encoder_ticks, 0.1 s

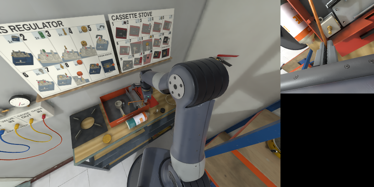R joints -31 32 86 0 62 98, 443 232 941, -1 -1 -100, 92 40 -1, 5. Torso joints 473. Base. Camera 17 172 1497, 65 15 -75, 23 -97 0
1694,2415,3032,2047,2751,3158,5,473,0,0,2048

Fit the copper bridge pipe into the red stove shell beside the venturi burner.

1659,2407,3049,2053,2741,3094,0,473,0,0,2048
